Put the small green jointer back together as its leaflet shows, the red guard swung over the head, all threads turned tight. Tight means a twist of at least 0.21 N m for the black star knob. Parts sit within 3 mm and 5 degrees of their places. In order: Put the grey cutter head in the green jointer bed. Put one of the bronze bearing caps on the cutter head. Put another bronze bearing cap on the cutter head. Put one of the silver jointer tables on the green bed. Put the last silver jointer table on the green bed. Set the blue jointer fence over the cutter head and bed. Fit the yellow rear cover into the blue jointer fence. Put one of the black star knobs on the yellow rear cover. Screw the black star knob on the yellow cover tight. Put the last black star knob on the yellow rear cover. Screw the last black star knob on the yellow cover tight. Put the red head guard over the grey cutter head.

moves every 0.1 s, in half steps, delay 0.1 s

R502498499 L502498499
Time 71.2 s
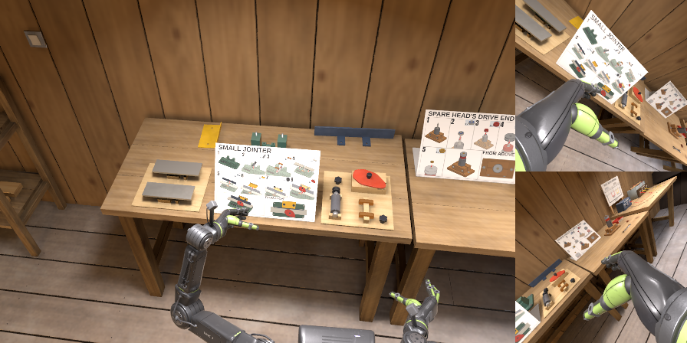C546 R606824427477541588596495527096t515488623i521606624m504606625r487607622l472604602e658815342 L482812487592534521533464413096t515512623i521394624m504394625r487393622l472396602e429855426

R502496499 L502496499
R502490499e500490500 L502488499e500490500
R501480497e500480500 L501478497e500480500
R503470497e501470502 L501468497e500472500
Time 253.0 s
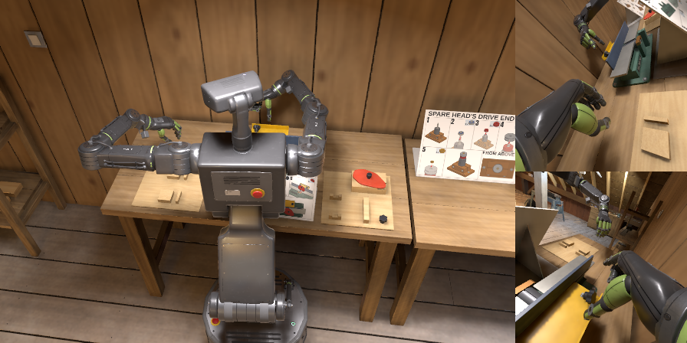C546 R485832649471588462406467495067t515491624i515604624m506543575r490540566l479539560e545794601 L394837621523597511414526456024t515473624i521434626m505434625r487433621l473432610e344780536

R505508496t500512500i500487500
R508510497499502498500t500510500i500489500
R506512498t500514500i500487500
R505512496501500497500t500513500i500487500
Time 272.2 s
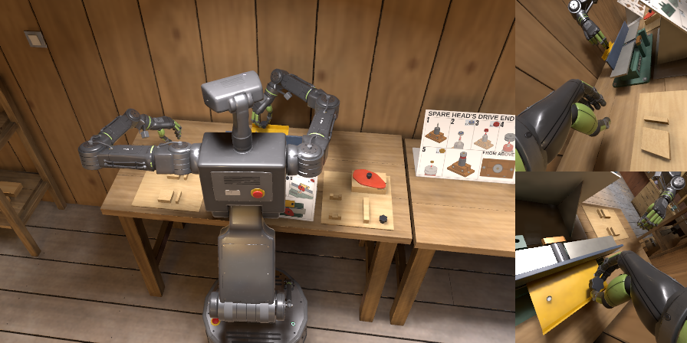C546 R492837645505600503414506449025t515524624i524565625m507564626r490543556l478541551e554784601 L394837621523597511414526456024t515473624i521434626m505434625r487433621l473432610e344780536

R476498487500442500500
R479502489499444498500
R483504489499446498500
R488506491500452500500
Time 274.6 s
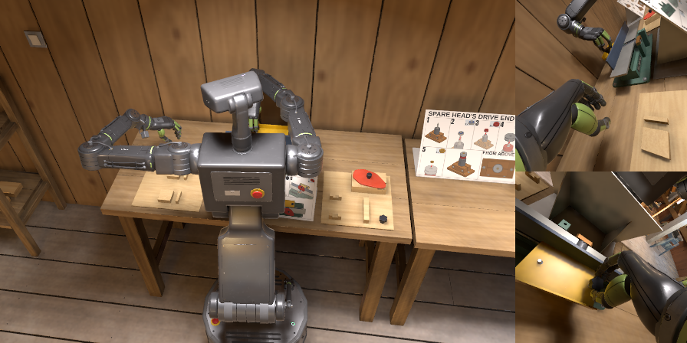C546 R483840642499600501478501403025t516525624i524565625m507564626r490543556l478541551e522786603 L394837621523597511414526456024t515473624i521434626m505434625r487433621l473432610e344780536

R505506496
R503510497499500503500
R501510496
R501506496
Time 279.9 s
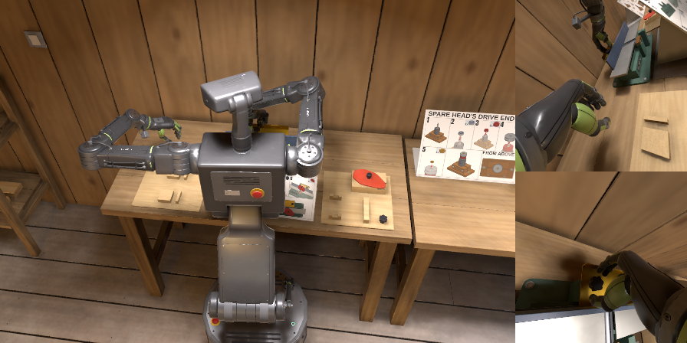C546 R484842642500600495545504589048t516515624i523578626m507578625r490541560l478539555e540764602 L394837621523597511414526456024t515473624i521434626m505434625r487433621l473432610e344780536

R501494496497394503500r500498503l501500502
R501496497499396503500r500498503e572500480
R499498498499400503500r500499503e554492480
R499496498501412502500l500500502e535492485
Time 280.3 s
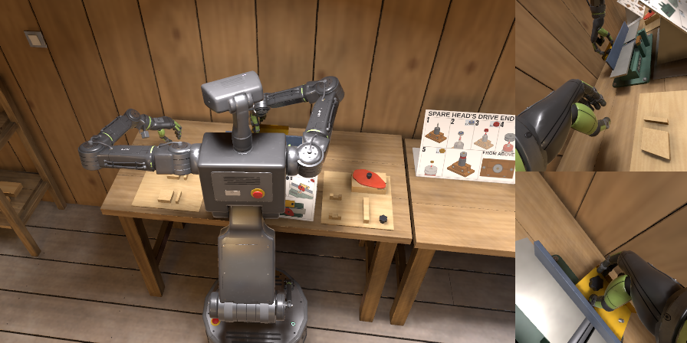C546 R484841642503600494469506595047t515516624i523578626m507578625r490539563l479539557e557762598 L395837621523597511414526456024t515473624i521434626m505434625r487433621l473432610e344780536

R500496500501430502500r500501501
R502498499499438503500r500501501l500500502
R504498499499438503500r500501501
R502496499501438502500r500500501e522552501
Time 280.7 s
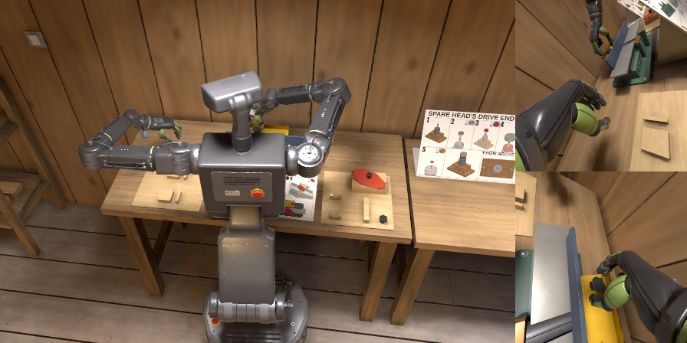C546 R484841642505600496424506565047t515516624i523578626m507578625r490540565l479539559e563762596 L394837621523597511414526456024t515473624i521434626m505434625r487433621l473432610e344780536

R501498497503438501500r500500501e517584505
R501500497500436500500e506594506
R504500499500426500500e482602509
R502500499502412499500e457594511
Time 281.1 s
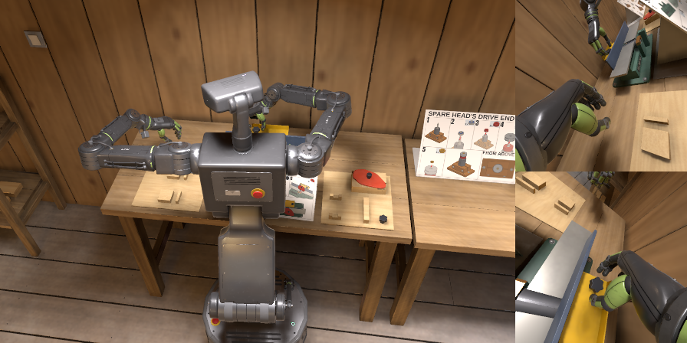C546 R484841642506600499401506514047t515516624i523578626m507578625r490540566l479539560e565784597 L394837621523597511414526456024t515473624i521434626m505434625r487433621l473432610e344780536

R503504497500408500500
R501504497500408500500
R501504497503418501500
R501502497502438499500
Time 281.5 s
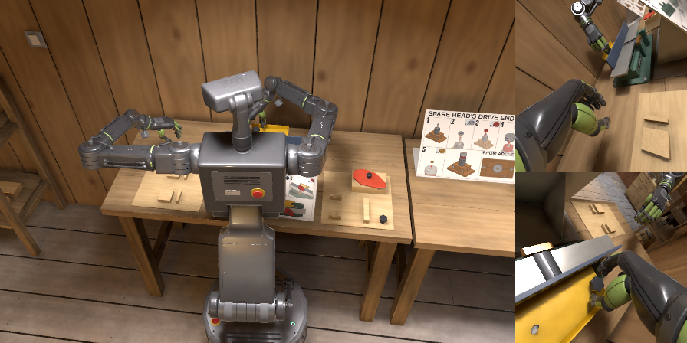C546 R484842642505600502410505456047t515516624i523578626m507578625r490540566l479539560e554791600 L394837621523597511414526456024t515473624i521434626m505434625r487433621l473432610e344780536

R503500497500460500500
R503498497500482500500
hold
hold
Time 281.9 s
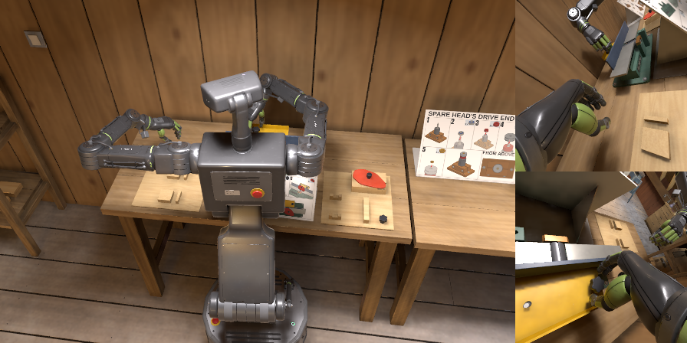C546 R484843642503600503424505435047t515516624i523578626m507578625r490540566l479539560e545791602 L394837621523597511414526456024t515473624i521434626m505434625r487433621l473432610e344780536

hold
hold
hold
R502498499
hold
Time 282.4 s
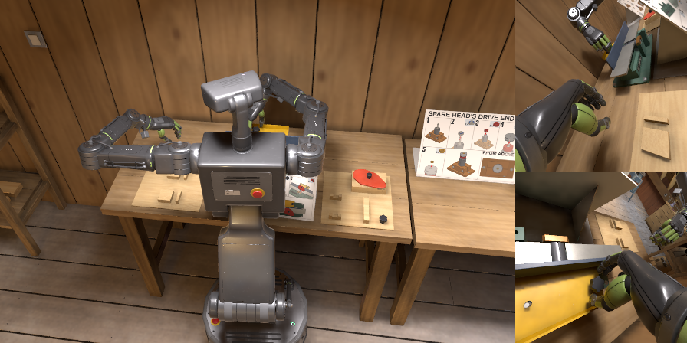C546 R484843642504600503424505435047t515516624i523578626m507578625r490540566l479539560e545791602 L394837621523597511414526456024t515473624i521434626m505434625r487433621l473432610e344780536

hold
Rt500505500i500495500m500495500
R501498497
Ri500495500m500495500
Rt500504500i500494500m500495500
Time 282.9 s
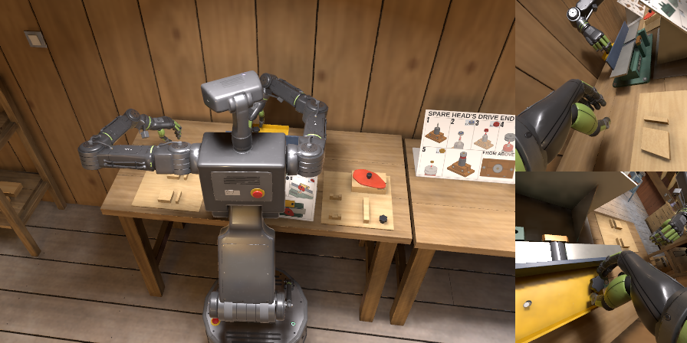C546 R484843642504600503424505435040t515519624i523574626m507575625r490540566l479539560e545791602 L394837621523597511414526456024t515473624i521434626m505434625r487433621l473432610e344780536

Rt500504500i500494500m500495500
Ri500494500m500495500
Rt500504500i500494500m500495500
Rt500501500i500499500m500495500
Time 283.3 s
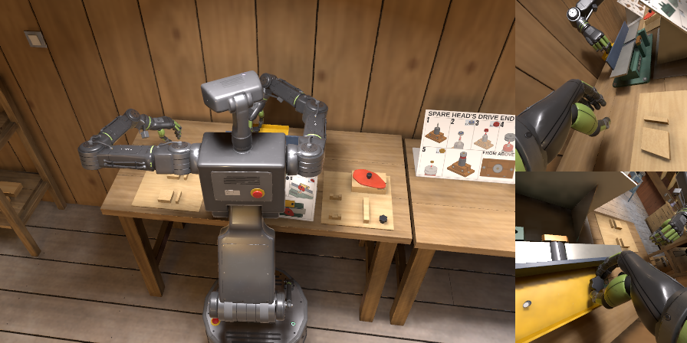C546 R484843642504600503424505435030t515523624i524568626m507569625r490540566l479539560e545791602 L394837621523597511414526456024t515473624i521434626m505434625r487433621l473432610e344780536

Rt500499500m500495500
Rt500501500i500497499m499500500
Rt500509498i500493498m499498498r500500499l500500499
Rt501515497i499491498m499495498r500500497l501500497
R504498499500502500500t501515497i499491498m500494498
R504498499500520500500r500500497
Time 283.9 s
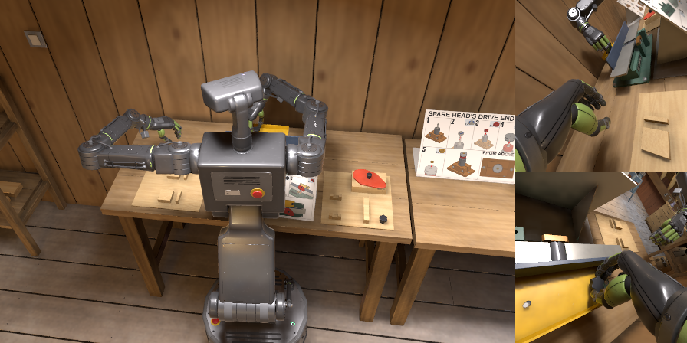C546 R484843642504600503424505435026t515525624i524566626m506565625r490540564l479539558e545791602 L394837621523597511414526456024t515473624i521434626m505434625r487433621l473432610e344780536

R501498497502542499500r500500497l501500497
R501498497502562499500t502514497i498490498m500494498e557500488
R501498497500580500500t502516496i498490497m500493497r500500497
R502498499501588502500t503518495i498489497r500500497l500500498
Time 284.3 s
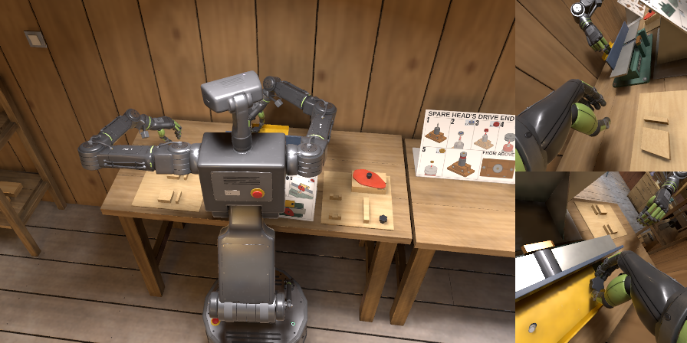C546 R484843642506600502406506467025t514525624i524566626m506565625r491540561l480539555e553792600 L394837621523597511414526456024t515473624i521434626m505434625r487433621l473432610e344780536

R502498499501590502500t503519495m500492497l500500498
R501498497500588500500r499501498e542470487
R499498498500582500500l500501498
R501496497501578502500t504519495r499501499e517484494
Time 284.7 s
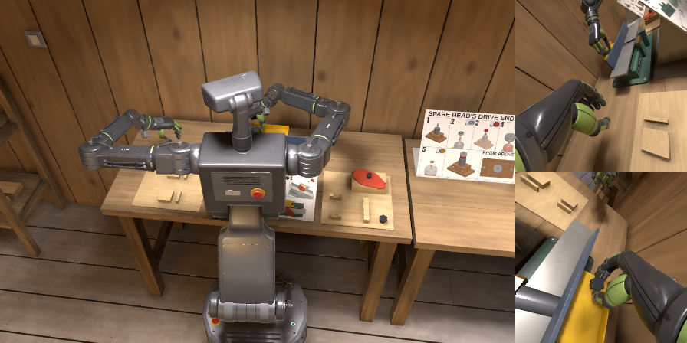C546 R484843642506600498406506533025t514525624i524565626m507565625r490540558l479539553e566789596 L394837621523597511414526456024t515473624i521434626m505434625r487433621l473432610e344780536

R501496497501580502500
R499498498500582500500r500501499l500501499
R499498498501582497500
R499496498501592497500
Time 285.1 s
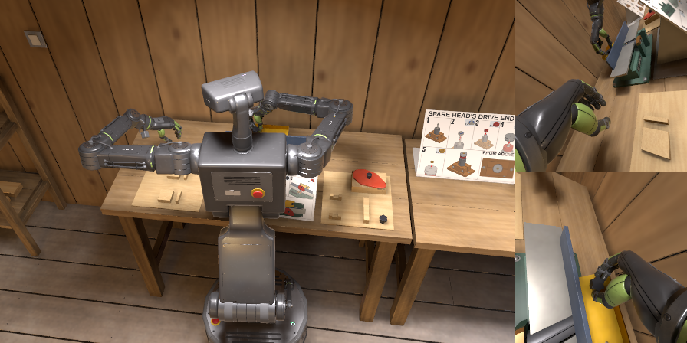C546 R484843643503600495442506581025t514525624i524565626m507565625r490541557l478541551e568786595 L394837621523597511414526456024t515473624i521434626m505434625r487433621l473432610e344780536

R499496498500604500500t505519495r500502499l500501500
R499496498500610500500
R499496498501610497500e412510526
R499496498501608497500
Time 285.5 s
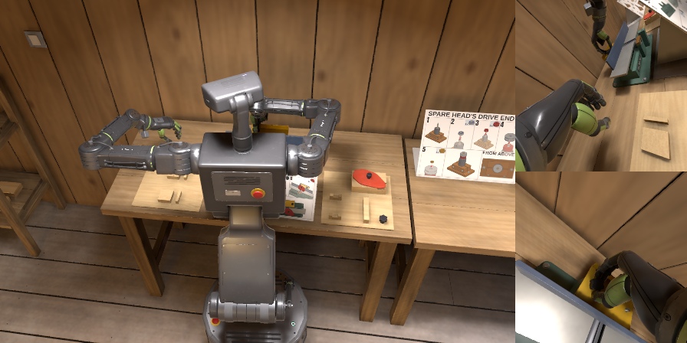C546 R484843643498600494516506599025t514525624i524565626m507565625r490543556l478542551e558788599 L394837621523597511414526456024t515473624i521434626m505434625r487433621l473432610e344780536

R499496498499610498500e406502517
R499496496499610498500e406468515
R499496496499608498500e406448511
R499496498499600498500e416466503
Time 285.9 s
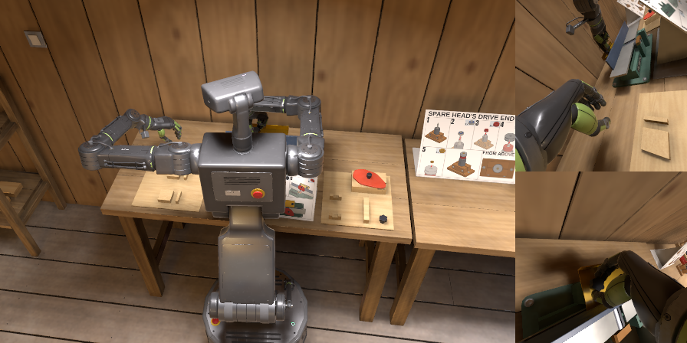C546 R484843642495600497584506555025t514525624i524565626m507565625r490543556l478542551e539786603 L394837621523597511414526456024t515473624i521434626m505434625r487433621l473432610e344780537

R499496498500590500500t506519495
R499496498500574500500e449504495
R499496498500556500500
R499494498500530500500
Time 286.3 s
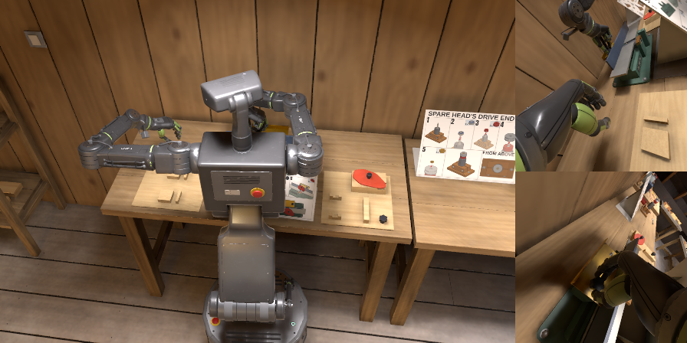C546 R484843642495600500600505495025t514525624i524565626m507565625r490543556l478542551e525783603 L394838621523597511414526456024t515473624i521434626m505434625r487433621l473432610e344779537

R499494498500510500500
Rt506518495i497488496
hold
Rt505514497i498491498m499494498
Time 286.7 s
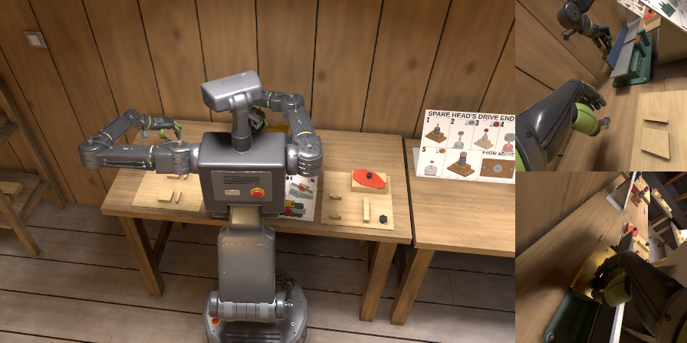C546 R484843642495600501599505486025t515525624i524566626m507565625r490543556l478542551e523784603 L394837621523597511414526456024t515473624i521434626m505434625r487433621l473432610e344779537

Rt501505499i500497499m500498499
Rt499499500i501501500m500501500
R500494500498494501500t499497500i501503500m501503500
R500494500498486501500t500495500i500504500m501505500
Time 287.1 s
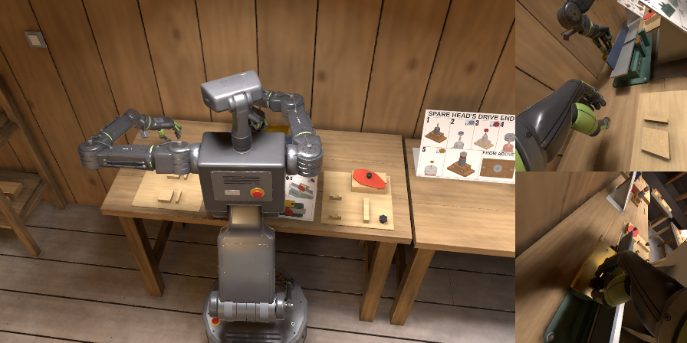C546 R484843642495600501599505487028t515524625i524568626m506567625r490543556l478542551e523784603 L394837621523597511414526456024t515473624i521434626m505434625r487433621l473432610e344779537

R501496497500470500500t500489499i500512499m500512499r500498503l501498502
R501496496500454500500t500493500i499510499m500512499r500498506l500499503
R501492497500436500500i500506500m500507500r500499505l501498506e534468505
R501490497500418500500i500501500m500501500r500500503l500499504e541450502
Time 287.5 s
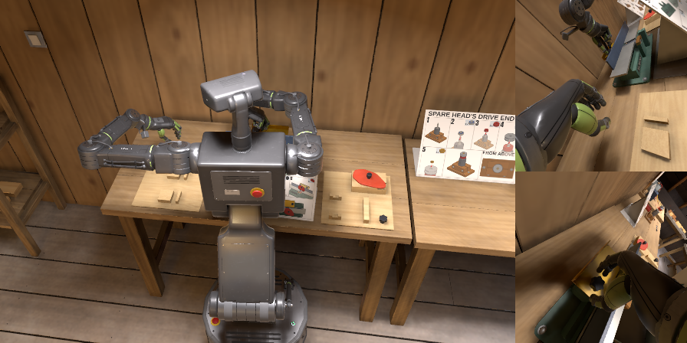C546 R483842642495600499599505515048t515516624i524578625m507579625r490541560l478540553e526782603 L394837621523597511414526456024t515473624i521434626m505434625r487433621l473432610e344779537

R503492497500404500500i500499500r500500502e553452500
R503494497498396501500m500498500r500500502l500500502e569472496
R501498497498394501500r500500502
R501500497500394500500r500500502
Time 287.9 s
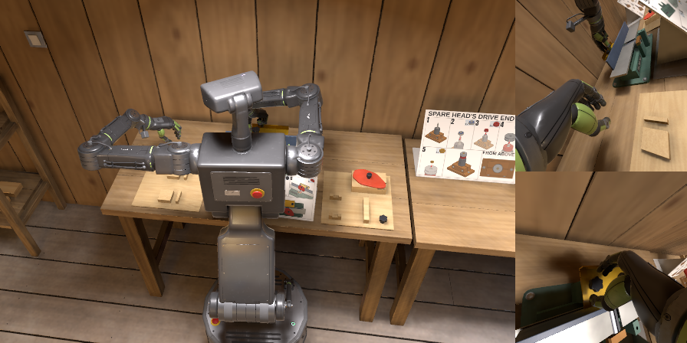C546 R483841642497600495562506578047t515516624i524578625m507578625r490541563l478539557e539773603 L394837621523597511414526456024t515473624i521434626m505434625r487433621l473432610e344780536

R501498497501392502500r500500502l500500501
R501498497499394503500e577492478
R502498499501398502500r500499501l501500501
R502498499501402502500r500499501
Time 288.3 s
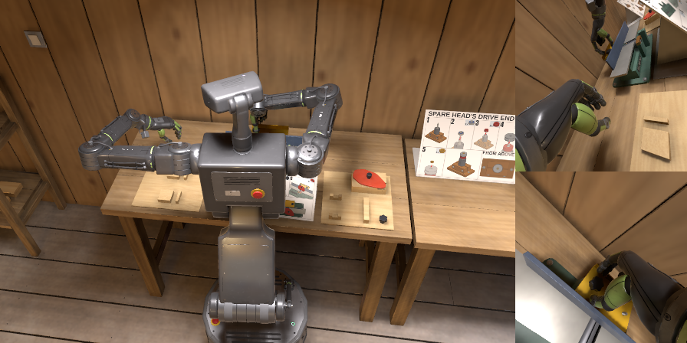C546 R484841642502600494485506599047t515516624i524578625m507578625r490541565l478539559e557771600 L394838621523597511414526456024t515473624i521434626m505434625r487433621l473432610e344780536

R502496499499412503500e538504486
R503498501499424503500
R501498502501430502500
R502500499501432502500
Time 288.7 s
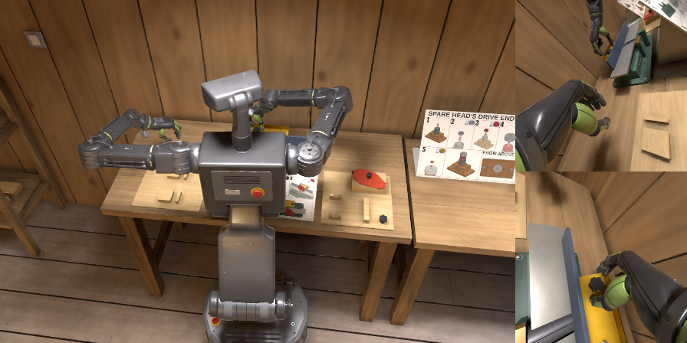C546 R484841642504600496429506570047t515516624i524578625m507578625r490540566l479539559e566771596 L394837621523597511414526456024t515473624i521434626m505434625r487433621l473432610e344779537

R501498497501430502500
R501498497500430500500e489560506
R502498499500424500500e474586510
R504502499500412500500e455584512
